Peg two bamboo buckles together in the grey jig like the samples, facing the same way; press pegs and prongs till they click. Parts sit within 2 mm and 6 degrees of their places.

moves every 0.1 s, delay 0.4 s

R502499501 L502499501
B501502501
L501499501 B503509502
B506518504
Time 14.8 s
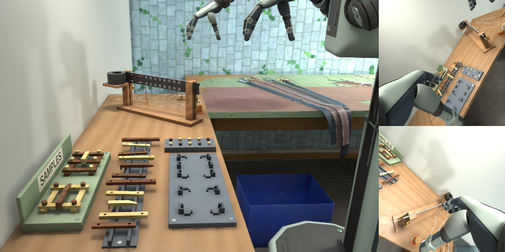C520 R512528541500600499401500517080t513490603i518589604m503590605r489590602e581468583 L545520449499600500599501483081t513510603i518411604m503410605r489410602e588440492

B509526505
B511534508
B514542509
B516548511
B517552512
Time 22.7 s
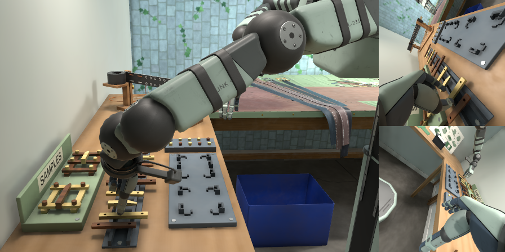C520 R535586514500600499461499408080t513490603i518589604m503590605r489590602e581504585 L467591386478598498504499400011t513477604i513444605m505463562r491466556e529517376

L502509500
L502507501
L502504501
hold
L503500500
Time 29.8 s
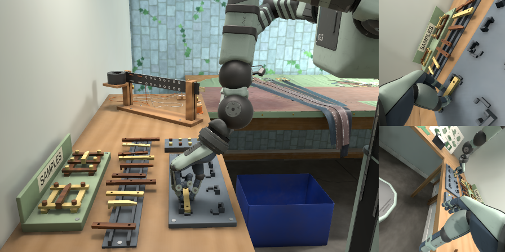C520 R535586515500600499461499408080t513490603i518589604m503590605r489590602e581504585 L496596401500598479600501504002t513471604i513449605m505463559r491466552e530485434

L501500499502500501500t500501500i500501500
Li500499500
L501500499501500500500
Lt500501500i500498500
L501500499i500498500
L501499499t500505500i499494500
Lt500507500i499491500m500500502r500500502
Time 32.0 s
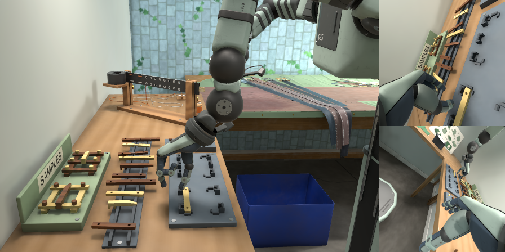C520 R535586515500600499461499408080t513490603i518589604m503590605r489590602e581504585 L489591405493598481595501470015t512480604i513441606m505463562r491466555e528480427

L487500505500518500500
L486499505500518500500
L487499505500518500500
L487499505501518501500
L486500505501519501500
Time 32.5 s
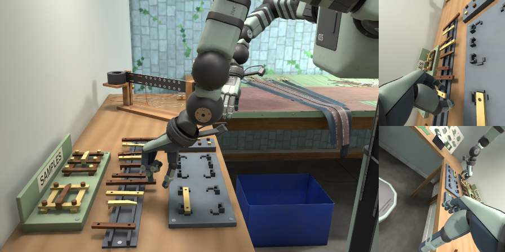C520 R535586515500600499461499408080t513490603i518589604m503590605r489590602e581504585 L481591409487598484580501440015t512480604i513441606m505463562r491466555e525484420

L486500505500518500500
L487499505500518500500
L487499506500518501500
L486499505500518501500
L486499505500518501500
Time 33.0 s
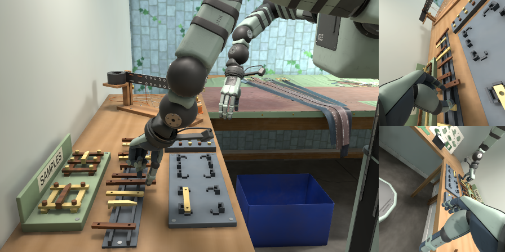C520 R535586515500600499461499408080t513490603i518589604m503590605r489590602e581504585 L473591412482598489554501416015t512480604i513441606m505463562r491466555e523490414

L487500505500517500500
L489501504500515500500
L491502503501512501500
L494502502501508501500
L498501501
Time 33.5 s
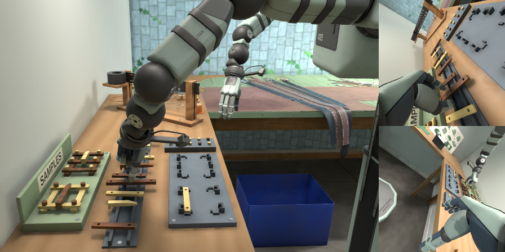C520 R535586515500600499461499408080t513490603i518589604m503590605r489590602e581504585 L465591416479598495523500403015t512480604i513441606m505463562r491466555e521500407

L500500500500501500500
hold
hold
hold
hold
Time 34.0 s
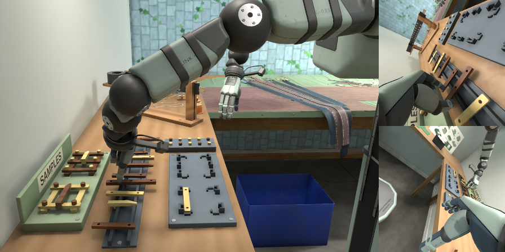C520 R535586514500600499461499408080t513490603i518589604m503590605r489590602e581504585 L461593418479598499504500400015t512480604i513441606m505463562r491466555e522512398

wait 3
L503501500500501501500t500497500i500504500
L503505501t500495500i500506500
L503508501500501500500i500506500
L502507500t500496500i500506500
L502505498t500496500i501506500
Lt500496500i501506500
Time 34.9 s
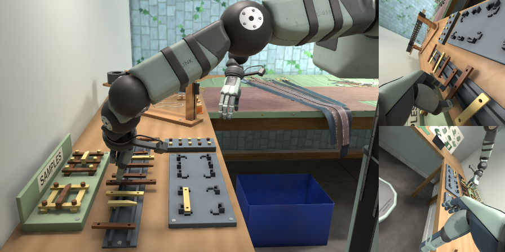C520 R535586515500600499461499408080t513490603i518589604m503590605r489590602e581504585 L460593418478598499504500400014t512479604i513442606m505463562r491466555e522513397

Lt500496500i501507500
Lt500499500i500503499
Lt501496498i501506497m500500499r500500499
L502499500i501506497m500500497r500500497
L502496500t501491498i502509497
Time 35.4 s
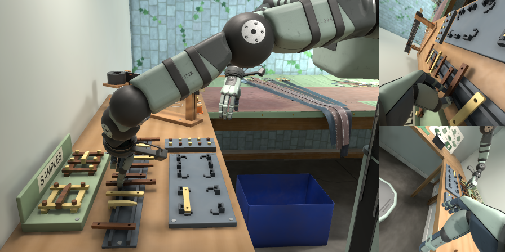C520 R535586515500600499461499408080t513490603i518589604m503590605r489590602e581504585 L461596418479598499503500400004t513473605i513450606m505463562r491466555e523518395

L502490500m500500497
L503485501m500500497r500499498
L505484502500498500500
L508487503500494500500
L511491505500489500500
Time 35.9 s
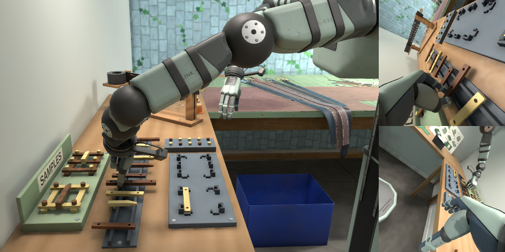C520 R535586515500600499461499408080t513490603i518589604m503590605r489590602e581504585 L460596418479598499503500400003t513473604i514453606m505463560r491466553e523517396

L514495507500485499500
L515497507500483499500
L516499507501481499500
L516500507501481499500
L516501507501481499500
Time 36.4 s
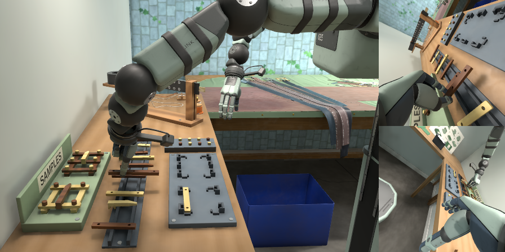C520 R535586515500600499461499408080t513490603i518589604m503590605r489590602e581504585 L463590419479598498512500401002t513473605i514453606m506463557r491465551e521503404

L516500507500481499500
L516500507500481500500
L516499507501482500500
L516500507501482499500
L515500507501481499500
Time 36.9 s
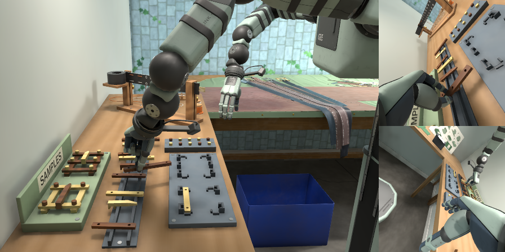C520 R535586515500600499461499408080t513490603i518589604m503590605r489590602e581504585 L470589423481598492544502410002t513473605i514453606m506463557r491465551e523491418

L515499507501481499500
L515499506500481500500
L515499506500482500500e510488515
L515499507501482499500e507487505
L514499506501481499500e506488502
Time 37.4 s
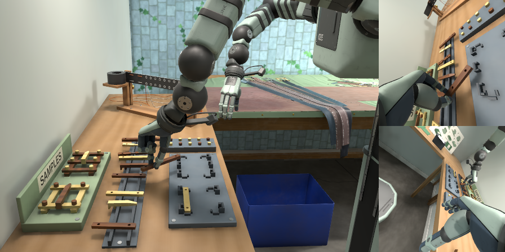C520 R535586515500600499461499408080t513490603i518589604m503590605r489590602e581504585 L478589427486598488573502431002t513473605i514453606m506463557r491465551e528483430

R501499498501500500500 L514500506500481500500e505491503
L515499507500481500500e504494504
L515499507501481500500e503496503
L501499499500500500500e500501500
R501499499
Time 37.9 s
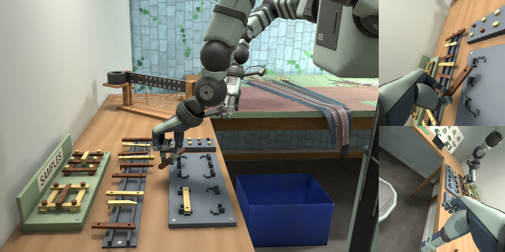C520 R535586515500600499461499408080t513490603i518589604m503590605r489590602e580504585 L485589431492599486592502460002t513473605i514453606m506463557r491465551e533477436

hold
hold
hold
L503500501500498500500
L511502505501485499500e499501500
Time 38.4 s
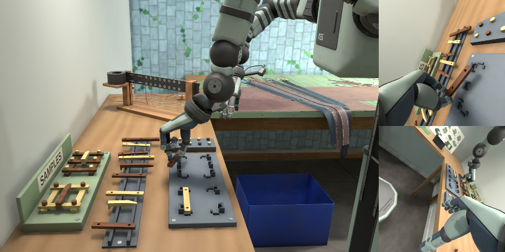C520 R535586515500600500461500408080t513490603i518589604m503590605r489590602e580503585 L489589432494599485596502474002t513473605i514453606m506463557r491465551e534475437

L518503508501474499500e497503498
L517504507501476500500e496507499
L510505504500485500500e496510500
L505505502500492500500e496509498
L503504500e495507495
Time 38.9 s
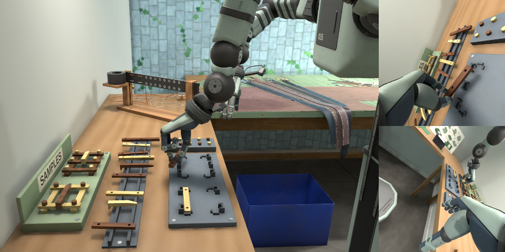C520 R535586515500600500461500408080t513490603i518589604m503590605r489590602e580503585 L490590433496599485598501482002t513473605i514453606m506463557r491465551e534475437

L502502499
hold
hold
hold
hold
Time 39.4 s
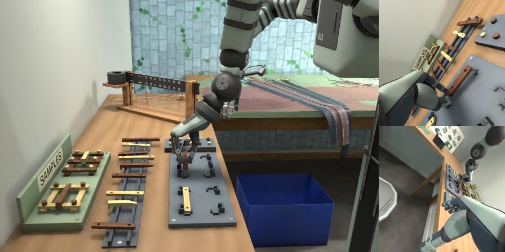C520 R535586515500600500461500408080t513490603i518589604m503590605r489590602e580503585 L495592436500599485600501508002t513473605i514453606m506463557r491465551e532479436

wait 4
R501499499 L502499498
hold
hold
hold
L500500499
L499500498
